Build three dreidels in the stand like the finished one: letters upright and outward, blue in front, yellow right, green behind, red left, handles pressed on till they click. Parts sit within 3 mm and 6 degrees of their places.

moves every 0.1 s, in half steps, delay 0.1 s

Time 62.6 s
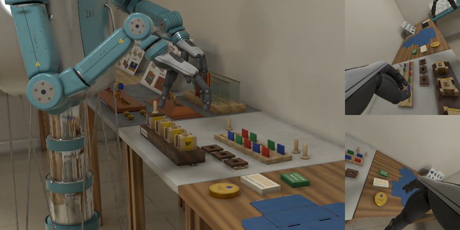C513 R509572604500600500597500477096t515488623i521606624m504606625e424562604 L514578727497599485416505555013t515467624i521440626m504439625e453514803

B497503558
B498502547
L500500500500500500500 B498502534
L501500498 B499501520
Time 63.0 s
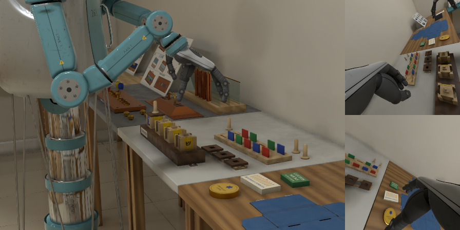C513 R519572623500600500600500495096t515488623i521606624m504606625e436562608 L503578745499599485408506539013t515467624i521440626m504439625e429514809

B500501509
B500501513
B500502527
B499502542
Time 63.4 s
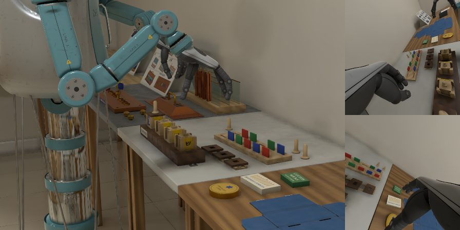C513 R522572629500600500600500500096t515488623i521606624m504606625e439562610 L499578750500599485406505534013t515467624i521440626m504439625e422514810

B499503555
B499504564
B499505569
B498505569
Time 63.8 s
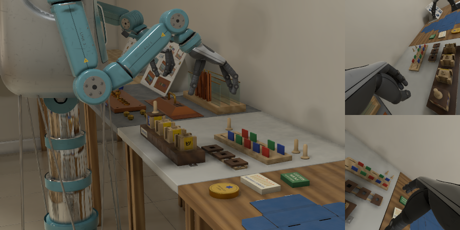C513 R528572647500600500599500516096t515488623i521606624m504606625e449562616 L486578764503599485402506519013t515467624i521440626m504439625e401514811

B498505567
B499504561
B500503551
B500502538
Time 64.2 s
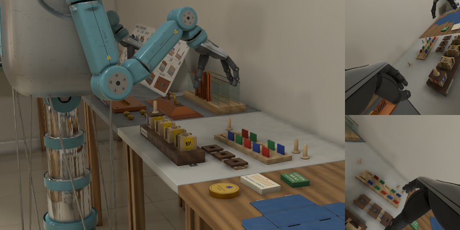C513 R531572673500600500593500536096t515488623i521606624m504606625e461562626 L467578779506599486400506498013t515467624i521440626m504439625e373514808

B499501523
B499501510
B500501510
B501502523
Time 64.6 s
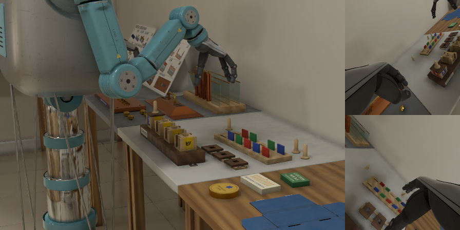C513 R531572683500600500590500543096t515488623i521606624m504606625e464562631 L458578783507599486401506490013t515467624i521440626m504439625e363514804

B501503539
B501503552
B501504561
B501505568
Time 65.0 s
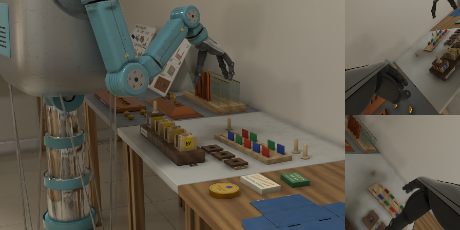C513 R530572697500600500585500553096t515488623i521606624m504606625e470562638 L447578789508599487402505480013t515467624i521440626m504439625e350514800

B500505570
B500505568
B501504562
B501503554
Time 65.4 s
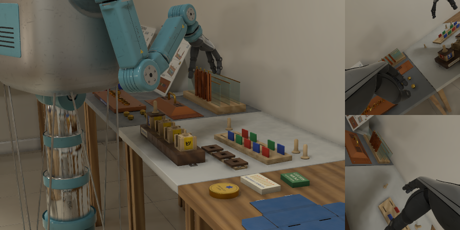C513 R524572723500600500572500569096t515488623i521606624m504606625e477562653 L424578796511599489409506460013t515467624i521440626m504439625e326514786

B501503542
B500502527
B500501511
hold
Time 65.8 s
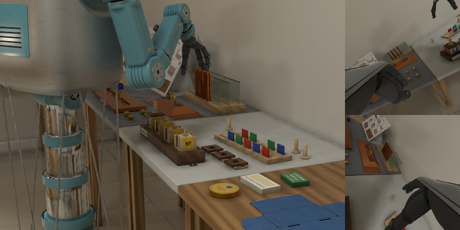C513 R517572739500600500563500578096t515488623i521606624m504606625e480562663 L408579797512599491415506448013t515467624i521440626m504439625e313514775

hold
hold
hold
R505508496500502500500t500502501i500498501m500498500e505500489
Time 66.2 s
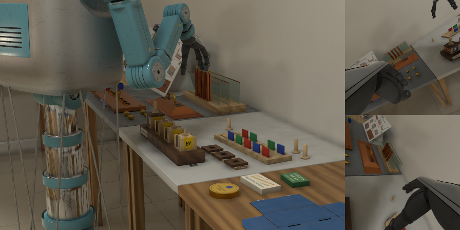C513 R517572739500600500562500578096t515488623i521606624m504606625e480562663 L408578797512599491415505448013t515467624i521440626m504439625e313514775

R513520488500506500500t500507501i500493501m500492500e512498477
R525538477500512500500t500511501i500489501m500488500e514498460
R537554467500516500500t500512501i500487500m500488500
R551572457500522500500t500512500i500489500m500488500
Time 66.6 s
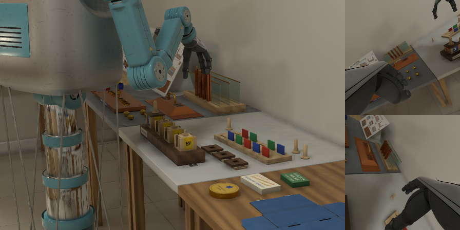C513 R520576737500600500566500575089t515494624i521598626m504599625e482562658 L408578797512599491415505448013t515467624i521440626m504439625e313514775

R559586450500528500500t500512500i500489500m500488500
R564594445500530500500t500511500i500488500m500488500
R565596443501530498500t500512500i500488500m500488500
R561592446501528498500t500511500i500488500m500488500
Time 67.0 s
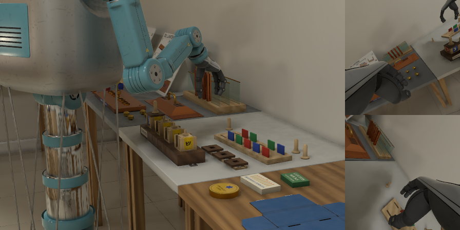C513 R532594727499600500579501562061t515509624i521584626m504585625e479562650 L408578797512599491415505448013t515467624i521440626m504439625e313514775

R557584450501526498500t500510500i500488500m500488500
R546568458500522500500t500509500i500488500m500488500
R533552470500516500500t500510500i500494500m500495500
R520538483499510497500t500509500i500495500m500495500
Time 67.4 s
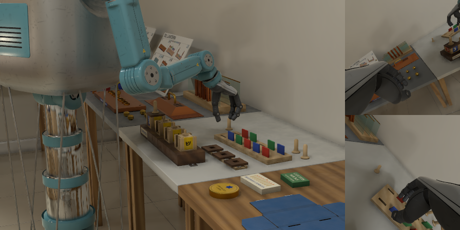C513 R543611716499600500589501546034t515521625i521569626m504570625e477562647 L408578797512599491415505448013t515467624i521440626m504439625e313514775

R509528491t500503499i500496499m500498499
R504516497500502500500t501512496i500489497m500493498
Rt500502499i500498499m500499499
Rt501510498i500495499m500497500
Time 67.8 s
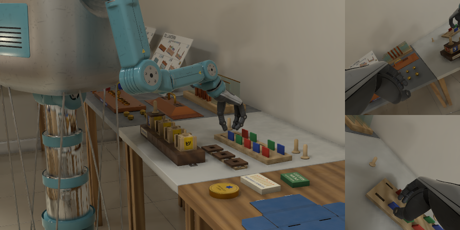C513 R546617714500600500591500542019t515529624i521562625m504565625e477562648 L408578797512599491415505448013t515467624i521440626m504439625e313514775

Rt501514496i499493498m500497499
Rt500497501i500503501m500501501
R500506500t499498501i500501501m500499500
R501518498t499493503i501502502m500498501
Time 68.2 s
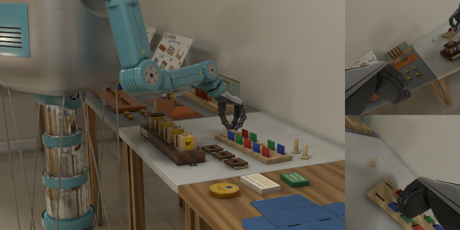C513 R546617714500600500591500542002t516541621i520555623m504561624e477562648 L408578797512599491415505448013t515467624i521440626m504439625e313514775

R500524500501500498500t499499502i500499501
R500524500t500501502i500497501m500496501e507498495
R500518500t500503501i500496501m500496501e513498493
Rt500505500i500495500m500495500
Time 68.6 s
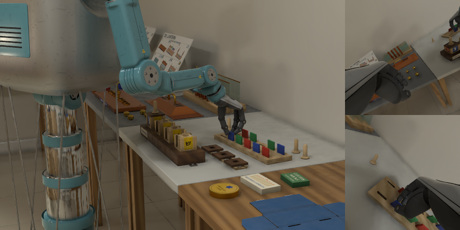C513 R546622714500600500591500542009t515534624i521558625m504560625e478562648 L408578797512599491415505448013t515467624i521440626m504439625e313514775

Rt500506500i500493500m500494500
Rt500506500m500494500
Rt500502499i500497499m500499500
Rt501507497i499495497m500499498
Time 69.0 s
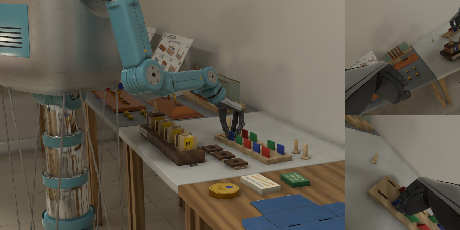C513 R547623714501600500591499542002t515537626i521554627m504554626e479562647 L408578797512599491415505448013t515467624i521440626m504439625e313514775

Rt501511496i499493497m500498498
Rt501513495i499493497m500497498
R500494500t501512496i500492497
R498484499
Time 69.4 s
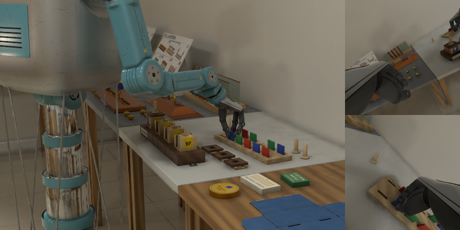C513 R547623714500600500591499542001t515538625i521554626m504555625e479562647 L408578797512599491415505448013t515467624i521440626m504439625e313514775

R496464495500492500500
R489442490500478500500
R481420479500458500500
R469404468500436500500
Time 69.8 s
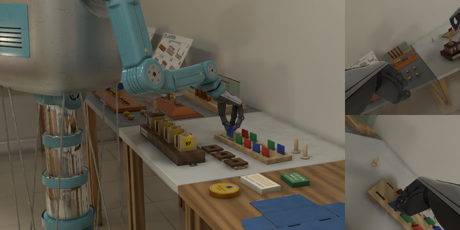C513 R546615713501600500588499548001t515539624i522553626m504555625e480561643 L408578797512599491415505448013t515467624i521440626m504439625e313514775

R457406460500414500500
R449422454500400500500
R445446449500392500500
R445470449501390503500e594368427
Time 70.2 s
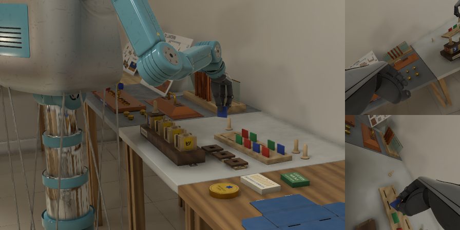C513 R537597705502600500548499588001t515539624i522553626m504555625e494547618 L408578797512599491415506448013t515467624i521440626m504439625e313514775

R447488450501390503500e577390463
R449498449503392504500e555428490
R449502449503392504500e537464507
R448502449503390504500e527488518
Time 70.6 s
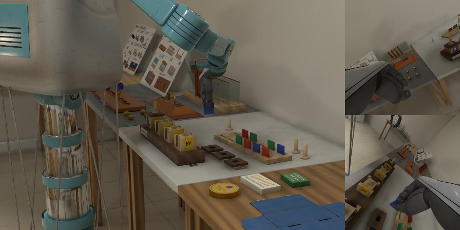C513 R526593694501600501471499596001t515539624i522553626m504555625e510524608 L408579797512599491415505448013t515467624i521440626m504439625e313514775

R448502449501390503500
R448502449501390503500
R449502449499392502500
R449504451499394502500
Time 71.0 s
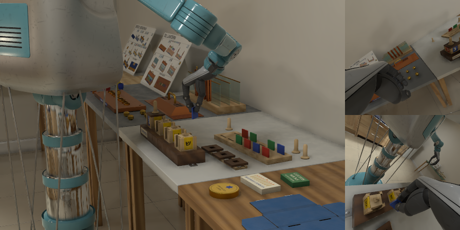C513 R514594683498600502412497547001t515539624i522553626m504555625e515523612 L408578797512599491415505448013t515467624i521440626m504439625e313514775

R455512457499406502500
R464528466499424502500
R474538476499446502500e501524525
R485536486497468501500e497520519
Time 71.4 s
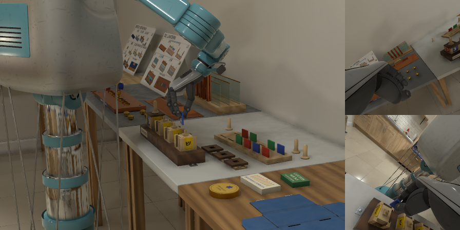C513 R505597674496600500402496482001t515539624i522553626m504555625e517527618 L408578797512599491415505448013t515467624i521440626m504439625e313514775

R495524493498484499500
R498512499
R500504500
hold
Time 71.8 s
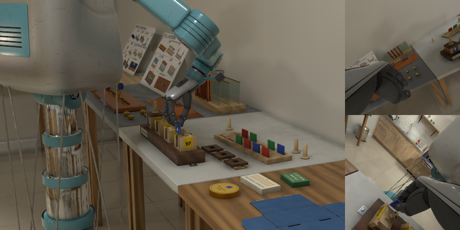C513 R503602672496600499406496467001t515539624i522553626m504555625e516530621 L408578797512599491415505448013t515467624i521440626m504439625e313514775

hold
R500500500500502500500
R501502503502506501500
R501506503501510503500
R502508501
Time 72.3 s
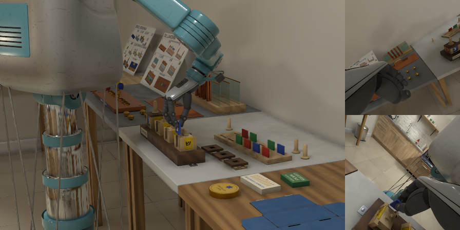C513 R503603673496600499405496468001t515539624i522553626m504555625e516530621 L408578797512599491415505448013t515467624i521440626m504439625e313514775

R500508500500504500500
R500510500t502511497m501496498
R500510500
R500512500
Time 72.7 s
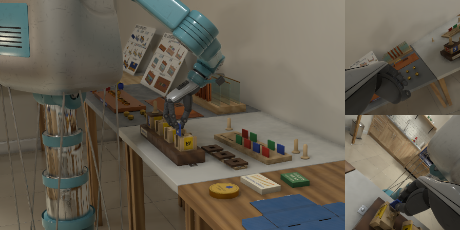C513 R503604673495600499404495472001t515538624i522553626m504555625e516530621 L408578797512599491415505448013t515467624i521440626m504439625e313514775

R500510500
R500506500
R500502500
hold
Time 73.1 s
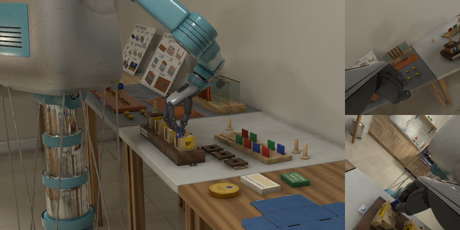C513 R503606673495600499404495472001t516538625i522553626m505555625e515531621 L408578797512599491415505448013t515467624i521440626m504439625e313514775

hold
Rt501506498i499496498m500498499
R500500500500502500500t499500500i500499500m500499500
Rt500499500i500501500m500501500
R498502499t500498500i500502500m500502500
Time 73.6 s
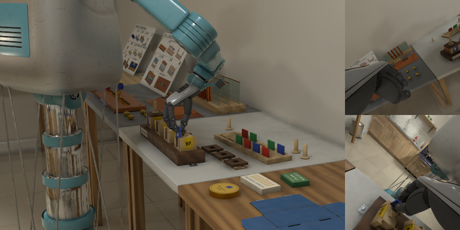C513 R503606673495600499404495473002t515537625i522554626m505555626e515531621 L408578797512599491415505448013t515467624i521440626m504439625e313514775

Rt500498500i500502500m500503500
R496498498t500497500i500503500m500503500
R496482498t500495500i500507500m500506500
R498468499500504500500m500504500
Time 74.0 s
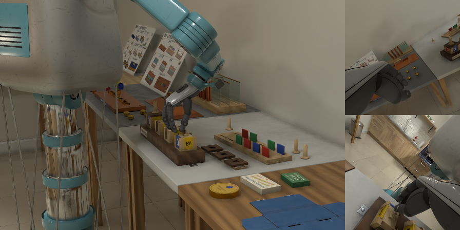C513 R502606672495600499404495473008t515535625i522557626m505558626e515531621 L408578797512599491415505448013t515467624i521440626m504439625e313514775

R506464505500516500500
R517472511500532500500i499502500m499501500
R529490517500554500500
R544508525500574500500
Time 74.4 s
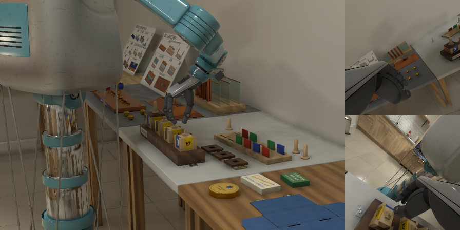C513 R504600674496600500401496489016t515531625i521562626m504562626e516527618 L408578797512599491415505448013t515467624i521440626m504439625e313514775

R553518532500592500500
R559520535501602498500
R561520535499606497500
R562522536499606497500
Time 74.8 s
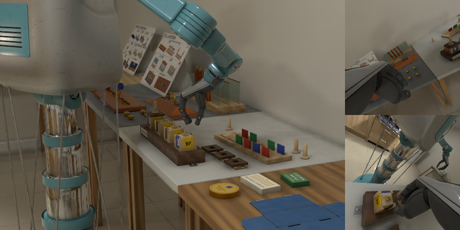C513 R516603681497600502416496554016t515531625i521562626m504562626e514525613 L408578797512599491415505448013t515467624i521440626m504439625e313514775

R564522537499608497500
R562522536499608497500
R560520537499602497500e466530492
R558518536501598498500e447558502
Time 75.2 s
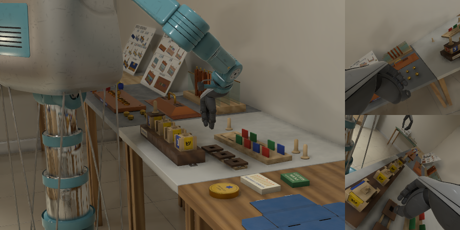C513 R529608688499600501477499597016t515531625i521562626m504562626e509526609 L408578797512599491415505448013t515467624i521440626m504439625e313514775

R556520535500600500500e423586519
R558520536498602499500e405608546
R560520537498602499500e398616580
R559518535498600499500
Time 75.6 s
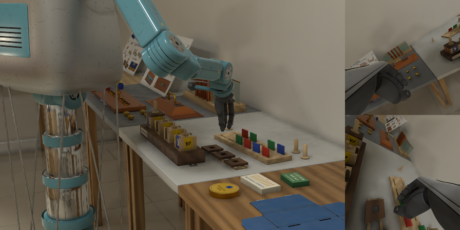C513 R541612695499600501547500588016t515531625i521562626m504562626e495542613 L408578797512599491415505448013t515467624i521440626m504439625e313514775

R550516530496588498500
R538514526496570498500
R525514517497546496500
R513516509499524497500
